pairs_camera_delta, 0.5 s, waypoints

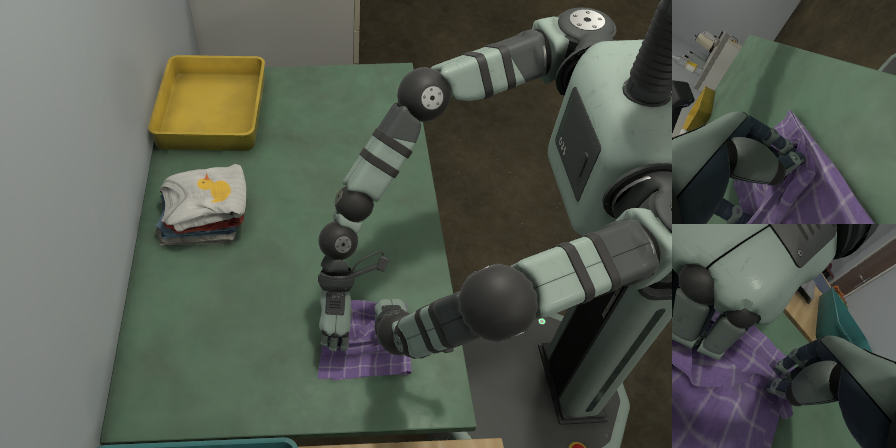R 8 220 1249, -1 68 74, -7 73 -68, 0, tips 14 35 105, 19 47 105, 2 43 106, -11 39 102. L 109 206 1259, -1 62 79, 4 78 -62, 0, tips 20 -35 103, 17 -44 105, 3 -36 104, -11 -38 102. Base. Camera 1920, -1 -62 -79

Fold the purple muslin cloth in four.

R: position x=-1 y=+19 z=-12 rotation rx=-2.5 ry=+0.6 rz=+1.4 thumb thumb_x=+3 thumb_y=+32 thumb_z=-18 index index_x=-3 index_y=-17 index_z=-8 middle middle_x=+2 middle_y=-11 middle_z=-6 ring ring_x=+0 ring_y=+1 ring_z=+0 | L: position x=+0 y=+26 z=-19 rotation rx=+0.0 ry=+0.1 rz=-0.1 thumb thumb_x=-3 thumb_y=-25 thumb_z=-14 index index_x=-2 index_y=+18 index_z=-9 middle middle_x=+1 middle_y=+6 middle_z=-5 | base forward=+0 left=+0 turn_left=+0.0
